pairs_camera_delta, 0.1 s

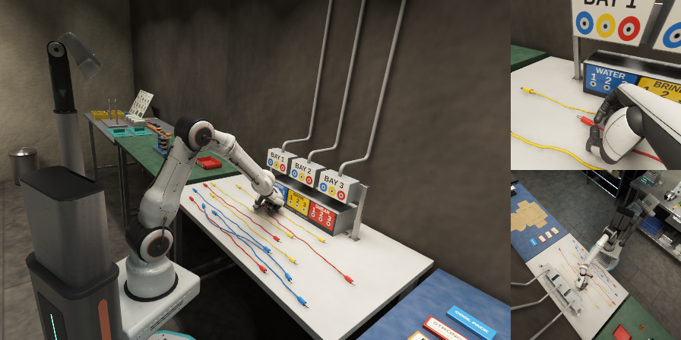R 28 188 1470, -38 67 63, 77 -15 62, 0, tips 26 52 154, 26 81 156, 9 61 105, -14 57 94, -30 55 85. Base. Camera 686, 9 -93 -35

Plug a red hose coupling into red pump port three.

position x=-1 y=+4 z=+2 rotation rx=-0.1 ry=-0.1 rz=+0.2 thumb thumb_x=-1 thumb_y=+3 thumb_z=+1 index index_x=+1 index_y=-4 index_z=+1 middle middle_x=+0 middle_y=+0 middle_z=+0 ring ring_x=+0 ring_y=+0 ring_z=+0 little little_x=+0 little_y=+0 little_z=+0 | base forward=+0 left=+0 turn_left=+0.0
